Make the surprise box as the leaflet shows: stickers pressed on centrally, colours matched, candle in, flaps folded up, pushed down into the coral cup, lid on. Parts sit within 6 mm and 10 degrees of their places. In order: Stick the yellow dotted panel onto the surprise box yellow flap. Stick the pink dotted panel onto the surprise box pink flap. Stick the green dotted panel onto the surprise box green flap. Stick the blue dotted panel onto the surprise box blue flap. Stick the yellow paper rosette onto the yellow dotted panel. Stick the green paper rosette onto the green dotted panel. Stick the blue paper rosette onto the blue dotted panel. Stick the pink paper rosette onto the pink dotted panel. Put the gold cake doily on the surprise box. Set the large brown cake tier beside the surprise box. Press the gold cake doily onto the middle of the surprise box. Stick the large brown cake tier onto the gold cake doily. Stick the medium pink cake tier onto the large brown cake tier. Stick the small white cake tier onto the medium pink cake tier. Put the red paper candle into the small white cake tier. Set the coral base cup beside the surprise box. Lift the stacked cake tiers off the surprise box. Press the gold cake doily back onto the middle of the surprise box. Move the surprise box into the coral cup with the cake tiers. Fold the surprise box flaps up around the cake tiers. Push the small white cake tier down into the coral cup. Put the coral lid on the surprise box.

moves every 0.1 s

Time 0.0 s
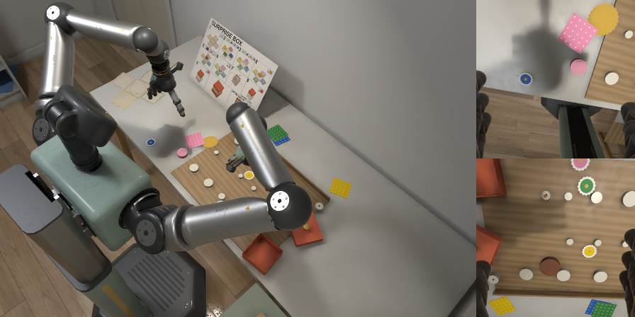C555 R514758410500600500426500567126t500425645i523574647m500574647r477574647e529679339 L440754486500600500574500433126t500576645i523426647m500426647r477426647e368677499

R499499499 L499499499
R499497499 L499498499
R499493499e500494502 L499493499e501494500
R499487500e501486502 L499486499e501487501
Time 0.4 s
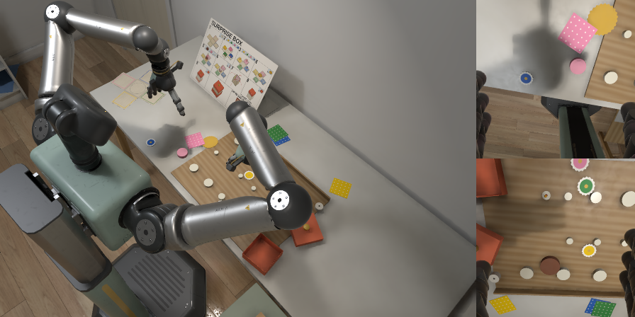C555 R514756410500600500426500567126t500425645i523574647m500574647r477574647e529678339 L440752486500600500574500433126t500576645i523426647m500426647r477426647e368676499

R499480500e501480502 L499480499e501481501
R499475499e500478502 L499476500e501478500
R499473499e499477501 L499473500e501477499
R499476499e499478501 L499475499e501478499
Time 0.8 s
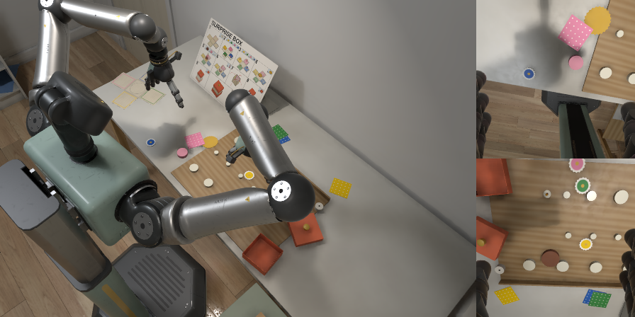C555 R514745410500600500426500567126t500425645i523574647m500574647r477574647e529668339 L440741486500600500574500433126t500576645i523426647m500426647r477426647e367666499

R499479499e500480502 L499479499e501480500
R499479499e500480502 L499480499e502480500
R499479500e500480502 L499479499e502480500
R499479500e500480502 L499479499e502480500
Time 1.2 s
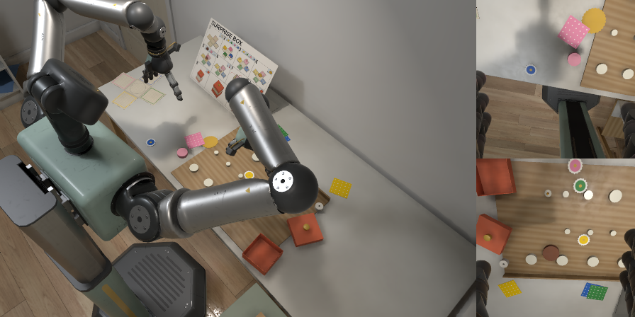C555 R514736410500600500426500567126t500425645i523574647m500574647r477574647e529659338 L440732486500600500574500433126t500576645i523426647m500426647r477426647e367657499

R499480499e500481502 L499480499e501481501
R499480499e501481502 L499480500e502481501
R499480499e501480502 L499480500e502480501
R499480499e500479502 L499480499e502480501
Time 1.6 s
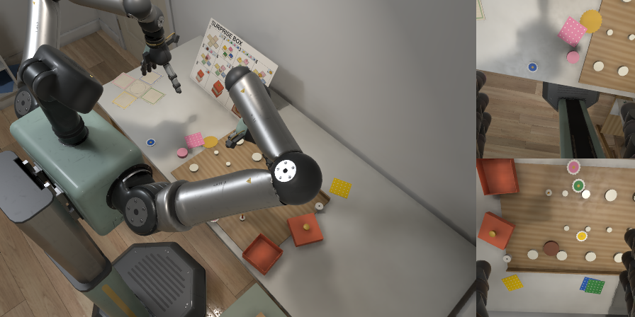C555 R514727410500600500426500567126t500425645i523574647m500574647r477574647e529651339 L440723486500600500574500433126t500576645i523426647m500426647r477426647e367648499

R499478499e500479502 L499479499e501480500
R498480499e500480502 L499480499e501481500
R498486499e502483502 L499485499e502483502
R499492500e502490503 L499492499e502490502
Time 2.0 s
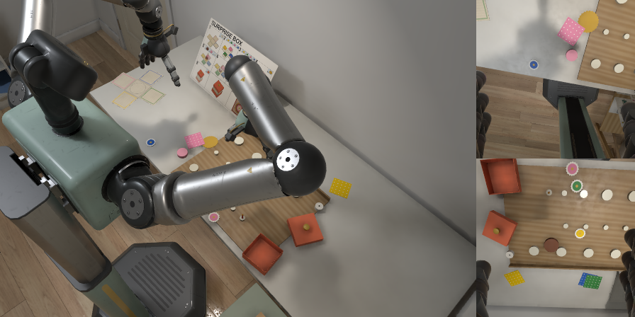C555 R514720410500600500426500567126t500425645i523574647m500574647r477574647e529642339 L440716486500600500574500433126t500576645i523426647m500426647r477426647e368640499

hold
hold
hold
hold
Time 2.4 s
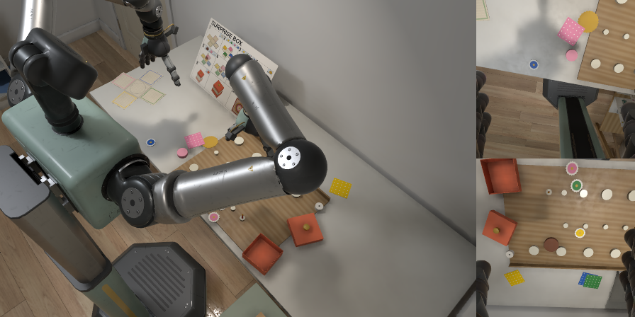C555 R514720410499600500426500567126t500425645i523574647m500574647r477574647e530641339 L440716486500600500574500433126t500576645i523426647m500426647r477426647e368639499

hold
B503500506
B509499520
B517497537
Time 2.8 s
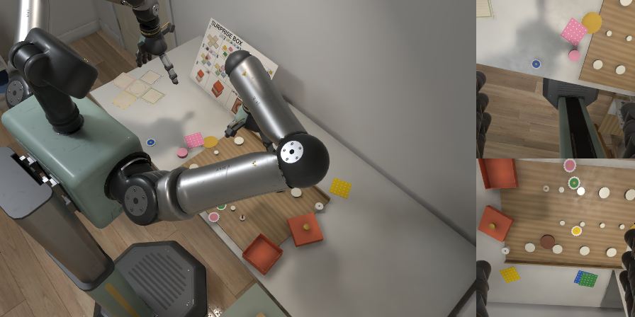C555 R514720416500600500423499564126t500425645i523574647m500574647r477574647e532641343 L437715488500600500577500436126t500576645i523426647m500426647r477426647e366639499

B523497550
B527497558
R499500501 B526497556
B522497548
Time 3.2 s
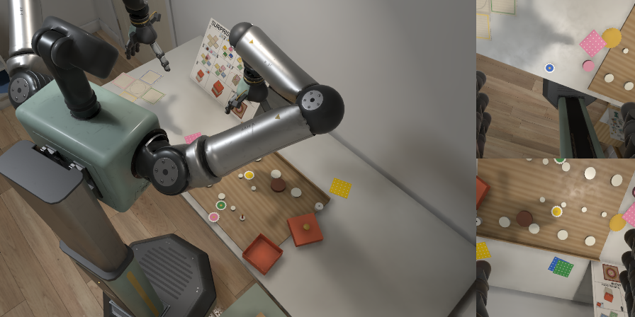C555 R514721444499600499414500550126t500425645i523574647m500574647r477574647e543641373 L426716503500600499586500449126t500576645i523426647m500426647r477426647e354639500

B515498534
B507500517
hold
hold
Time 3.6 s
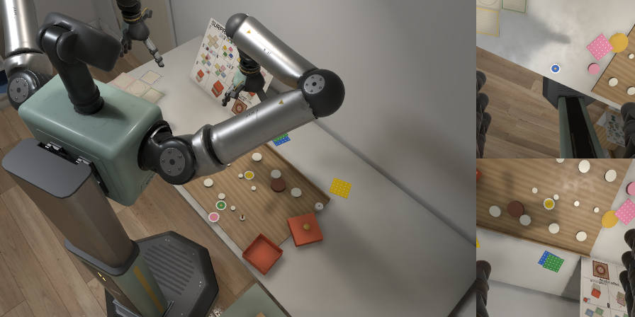C555 R512720449500600500411500546126t500425645i523574647m500574647r477574647e545641384 L421716504501600500588500453126t500576645i523426647m500426647r477426647e348639499

hold
hold
hold
hold
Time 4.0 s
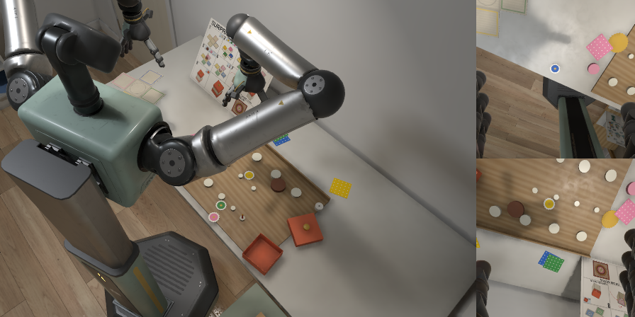C555 R513720450499600500411500546126t500425645i523574647m500574647r477574647e545641384 L422716505500600500588500453126t500576645i523426647m500426647r477426647e348639499

hold
hold
hold
hold
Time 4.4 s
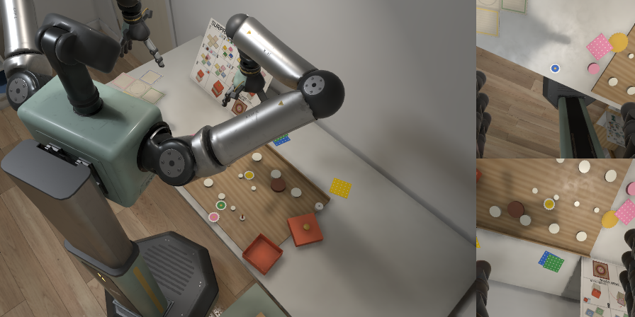C555 R512720449500600500411500546126t500425645i523574647m500574647r477574647e545641384 L422716504500600500588500453126t500576645i523426647m500426647r477426647e348639499

Ri500504498r500504498
Ri500513494r500513494
Ri500519490r500519490
Ri500524485r500524485
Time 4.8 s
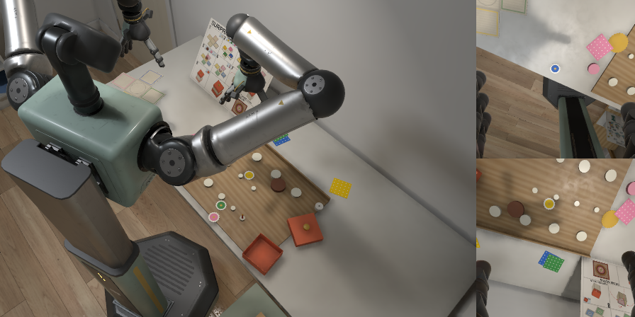C555 R512720450500600500411500546126t500425645i523587640m500574647r477587640e545641384 L422716505500600500588500453126t500576645i523426647m500426647r477426647e348639499

Ri500518487r500518487
hold
Ri500505496r500505496
hold
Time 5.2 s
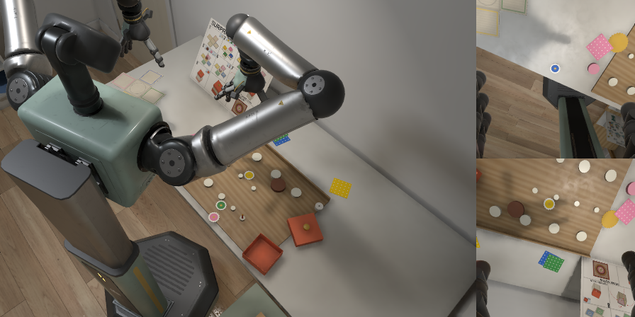C555 R512720450500600500411500546126t500424645i523602629m500574647r477602629e545641384 L422716505500600500588500453126t500576645i523426647m500426647r477426647e348639499

R501501499t500502500m500499500
R510509497500501500500t500505500m500495500e501500495
R522519494500504500500t500508500m500492500e501500489
R535529492500511500500t500510500m500490500e506508485
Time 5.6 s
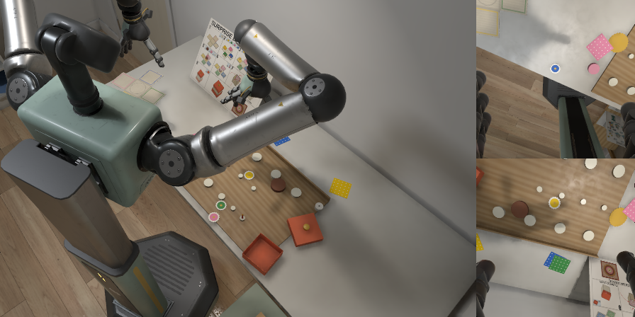C555 R519726448499600500414500551119t500430645i523602629m500567647r477602629e546641382 L421716505500600500588500453126t500576645i523426647m500426647r477426647e348639499

R545537490501518500500t500511500m500490500e512520485
R549542489501523500500t500509500m500489500e515528485
R550544488500527499500t500507500m500489500e514530487
R550543489500528499500t500506499m500489499e513533488
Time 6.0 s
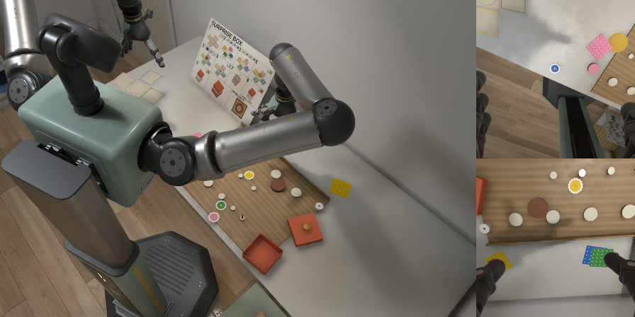C555 R541745444499600499438500578096t500440646i523602629m500554647r477602629e551652375 L422716504500600500588500453126t500576645i523426647m500426647r477426647e348639499

R549542489501528499500t500506499m500489499e511532489
R550544488500528499500t500507499m500489497e508526494
R550543489500528499500t500508500m500491496e507526497
R550543490501528499500t500508500e506528501
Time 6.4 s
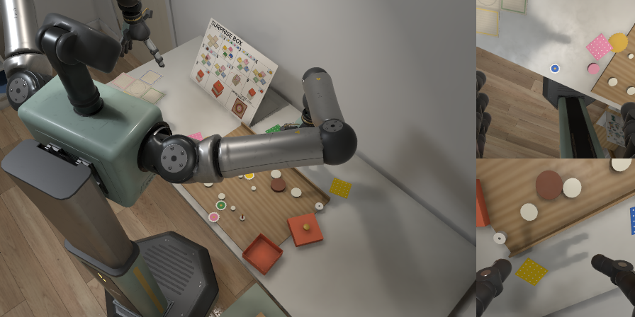C555 R563765439499600499476500597076t500447645i523602629m500542644r477602629e555665371 L422716504500600500588500453126t500576645i523426647m500426647r477426647e348639499

R550544490501528499500t500509499m500496496e506532501
R549543490501528499500t500509495m500498497e505532506
R549544489500529500500t500505497m500498499e503528513
R548544490500528499500t500505501i500498502m500488497r500498502e501527521
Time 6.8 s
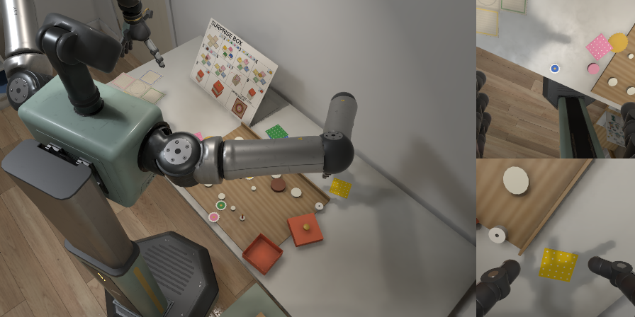C555 R586784434499600499518501598064t500456642i523602629m500538641r477602629e557678374 L422716504500600500588500453126t500576645i523426647m500426647r477426647e348639499

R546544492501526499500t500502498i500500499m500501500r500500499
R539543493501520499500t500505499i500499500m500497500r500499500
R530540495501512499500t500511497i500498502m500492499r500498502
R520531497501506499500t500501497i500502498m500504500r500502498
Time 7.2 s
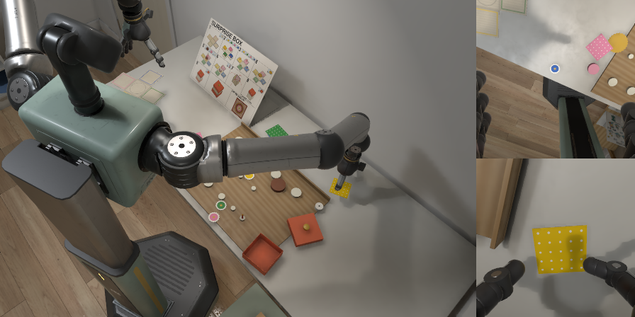C555 R601801431499600499542501591055t500461641i523599633m500534640r477599633e557690385 L422716504500600500588500453126t500576645i523426647m500426647r477426647e348639499

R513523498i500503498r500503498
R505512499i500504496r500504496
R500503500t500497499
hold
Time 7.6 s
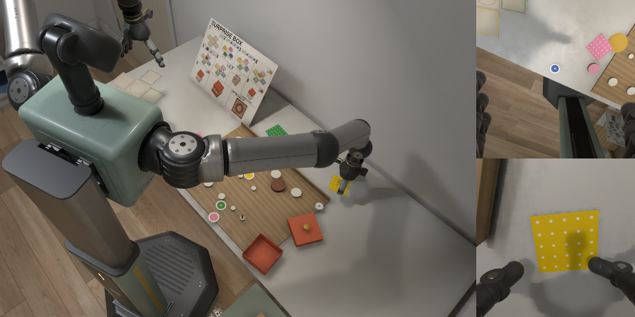C555 R605808430500600500543500590061t500460639i523602630m500539640r477602630e556695389 L422716504500600500588500453126t500576645i523426647m500426647r477426647e348639499

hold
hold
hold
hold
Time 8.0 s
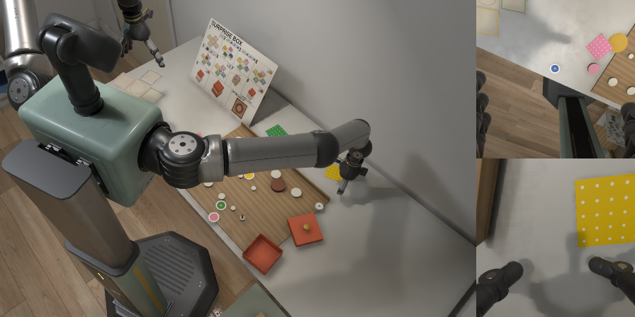C555 R605808430500600500543500590062t500460639i523603629m500539640r477603629e556695389 L422716504500600500588500453126t500576645i523426647m500426647r477426647e348639499

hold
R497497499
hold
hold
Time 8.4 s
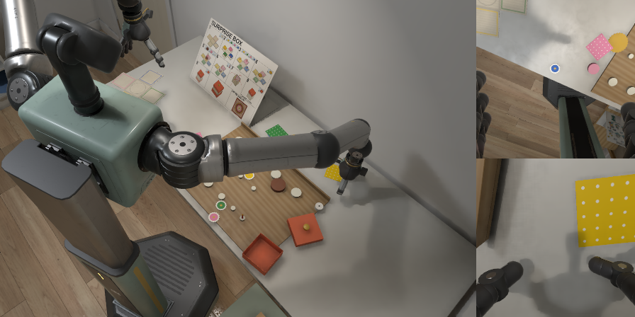C555 R605807430500600500543500590062t500460639i523603629m500539640r477603629e556694388 L422716504500600500588500453126t500576645i523426647m500426647r477426647e348639499

hold
R497499511
R495499523500499500500
R494499532500498500500
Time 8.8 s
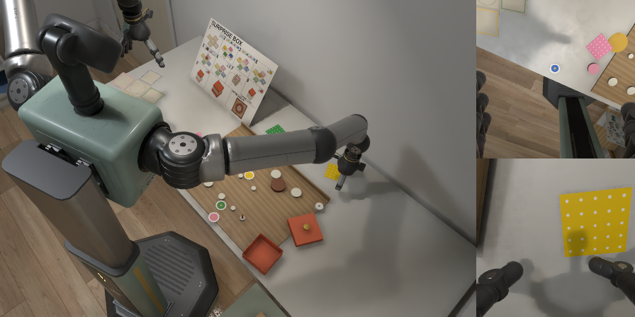C555 R604807437500600500542500591062t500460639i523603629m500539640r477603629e555695393 L422716504500600500588500453126t500576645i523426647m500426647r477426647e348639499

R494499534500498500500
R495499529500498500500
R495498522
R497498510
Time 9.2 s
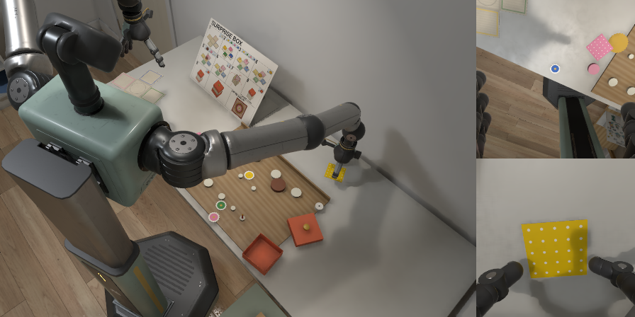C555 R603807449500600500540500592062t500460639i523603629m500539640r477603629e550699406 L422716505500600500588500453126t500576645i523426647m500426647r477426647e348639499

R498499502
hold
hold
hold
hold
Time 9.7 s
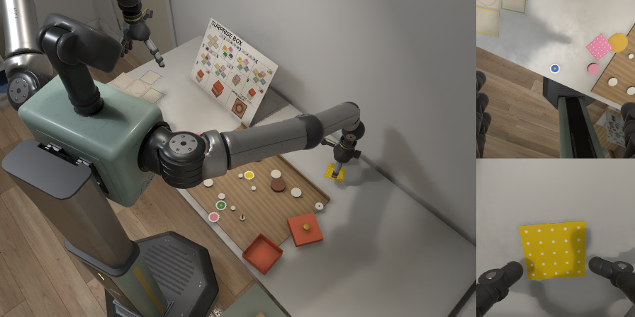C555 R603807449500600500540500592062t500460639i523603629m500539640r477603629e549700407 L422716504500600500588500453126t500576645i523426647m500426647r477426647e348639499

R498498498
hold
hold
hold
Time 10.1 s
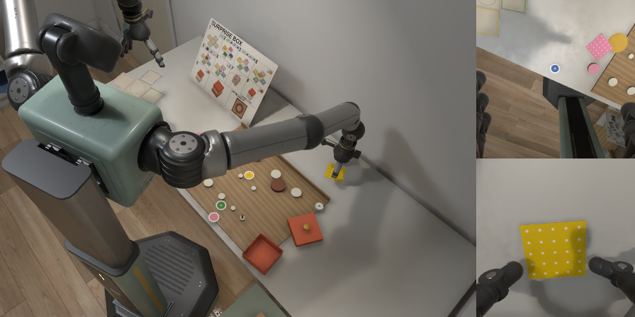C555 R603807449500600500540500592062t500460639i523603629m500539640r477603629e549700407 L422716504500600500588500453126t500576645i523426647m500426647r477426647e348639499

R498504499
R498509499
R499510499
R499509499501500500500
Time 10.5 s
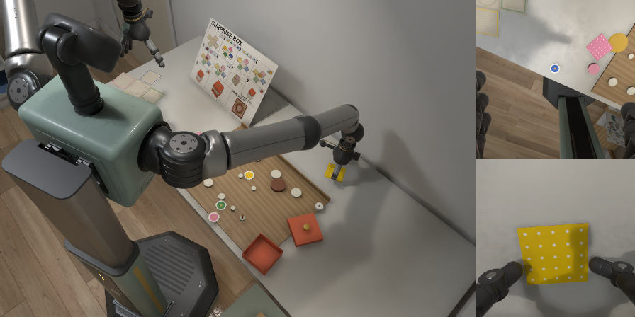C555 R603811449500600500540500592062t500460639i523603629m500539640r477603629e548703409 L422716504500600500588500453126t500576645i523426647m500426647r477426647e348639499

R498508499
R498507499
R498506499
R498507499500500500500
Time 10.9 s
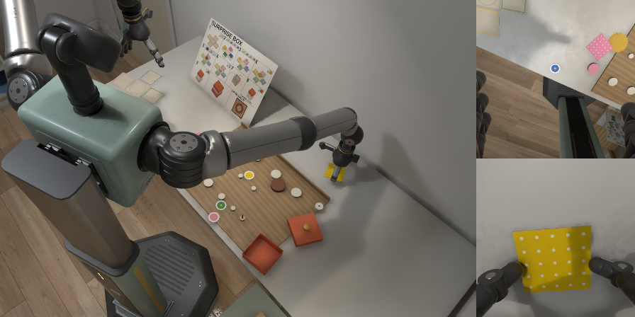C555 R603813449500600500540500591062t500460638i523603629m500539640r477603629e546706411 L422716504500600500588500453126t500576645i523426647m500426647r477426647e348639499

R498508499
hold
hold
Rm500500501
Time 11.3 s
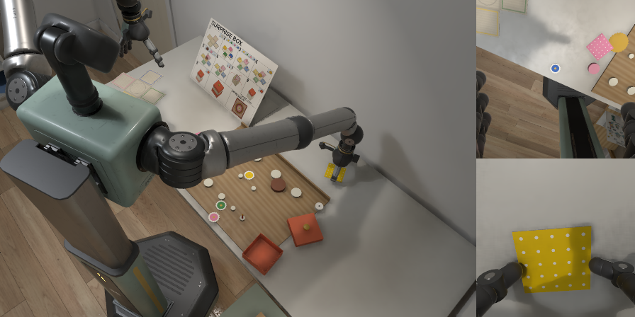C555 R603813449500600500540501591062t500459638i523603629m500539639r477603629e545707412 L421716504500600500588500453126t500576645i523426647m500426647r477426647e348639499

Rt500502499m500498498
Rt500506494m500495494
Rt500506496m500498500
Rt500505500i500498502m500494500r500498502
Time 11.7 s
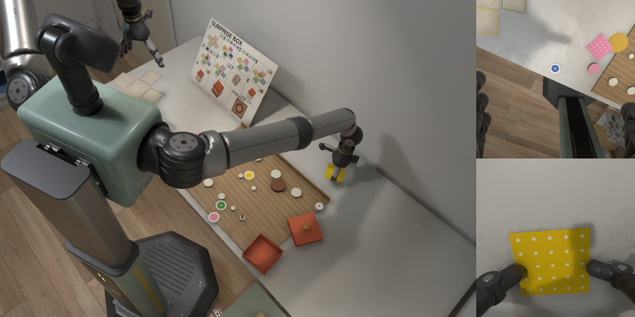C555 R603814448499600499541501591057t500461634i523603629m500535636r477603629e545708412 L422716504500600500588500453126t500576645i523426647m500426647r477426647e348639499

Rt500507501i500495504m500492500r500495504
Rt500508500i500494505m500492499r500494505
Ri500494505r500494505
Ri500494505r500494505
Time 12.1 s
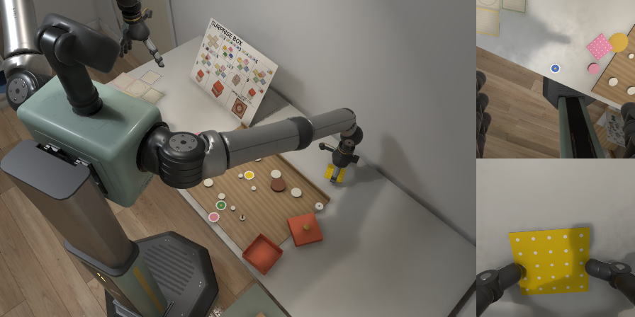C555 R603814448500600499541501591058t500459635i523597633m500535637r477597633e545708412 L421716504500600500588500453126t500576645i523426647m500426647r477426647e348639499

R498505500i500494505r500494505
Ri500493505r500493505
Ri500493504r500493504
Ri500493504r500493504
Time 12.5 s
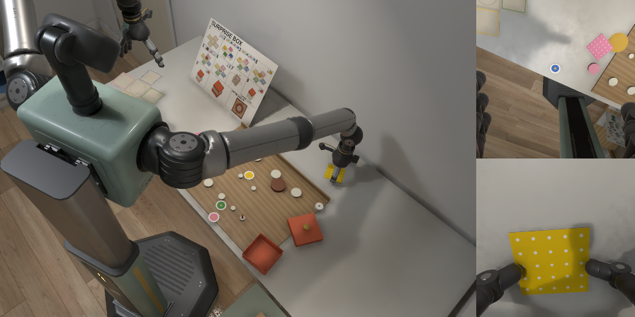C555 R603814448500600499541501591057t500459635i523590639m500535637r477590638e545708412 L421716504500600500588500453126t500576645i523426647m500426647r477426647e348639499

Ri500493504r500493504
R499503500
R498489499t500510499i500493504r500493504
R496472498
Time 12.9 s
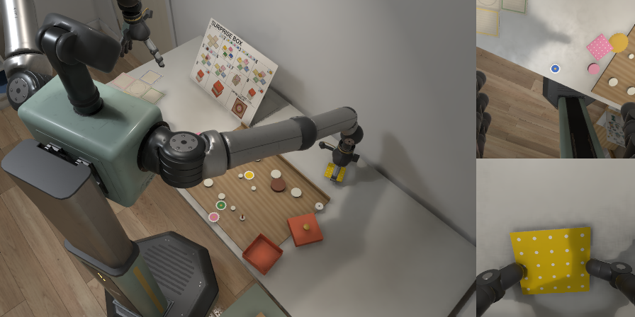C555 R603811449500600500541500591057t500461635i523584642m500536637r477585642e546705410 L422716505500600500588500453126t500576645i523426647m500426647r477426647e348639499

R489455500500500500500i500494503m500490497r500493504
R477450505t500508498i500495502r500494503
R460463512
R445480518499499500500e505483489
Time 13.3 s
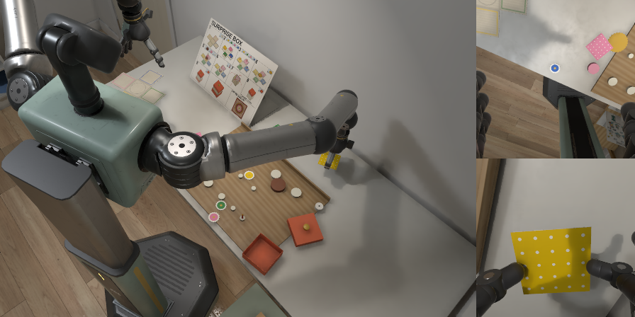C555 R590795453500600501541500591057t500461636i523579644m500536637r477579645e554690397 L422716504500600500588500453126t500576645i523426647m500426647r477426647e348639499

R438492522e501490499
R437497523
R437498523
R438498521
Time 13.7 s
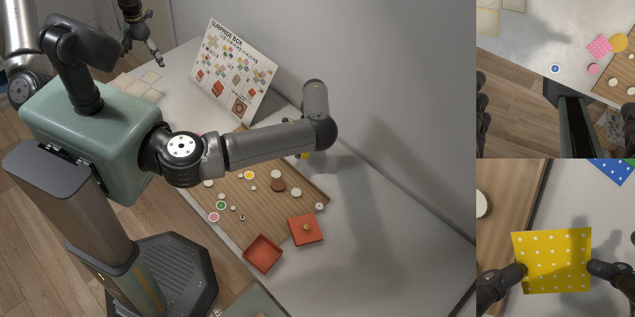C555 R563794463500600500540500592057t500461636i523578645m500536637r477578645e554688397 L422716505500600500588500453126t500576645i523426647m500426647r477426647e348639499

R437498521e493501521
R437498522e491502527
R436498523e488503530
R436498522e485504534
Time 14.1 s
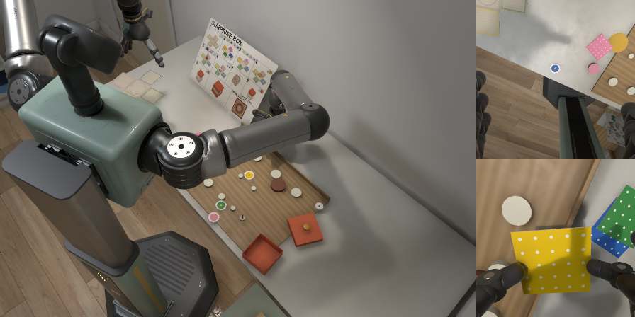C555 R539793472500600500540500591057t500461636i523578645m500536637r477578645e551689407 L422716504500600500588500453126t500576645i523426647m500426647r477426647e348639499

R437498522
R437500521
R437499522
R438497522e472504540
